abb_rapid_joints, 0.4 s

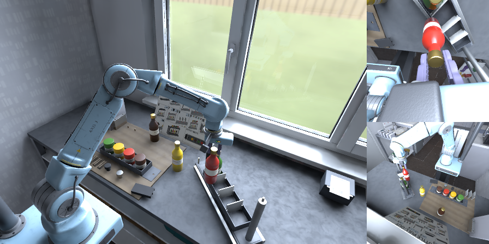R joints 4 40 -45 89 10 76 -99, 521 -293 287, 0 1 -100, 36 -93 -1, 27. Torso joints 587. Base. Camera -80 -539 886, 69 43 -58, 54 -84 1
MoveAbsJ [4.4,39.8,-45.4,89.4,9.5,75.5,-99.0], vmax, fine, tool0;
g_MoveTo 27.0;
Set_torso [587.2];
Set_base [0.0,0.0,0.0];

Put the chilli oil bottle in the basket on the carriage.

MoveAbsJ [11.9,45.7,-42.6,75.9,7.4,82.8,-101.2], vmax, fine, tool0;
g_MoveTo 20.5;
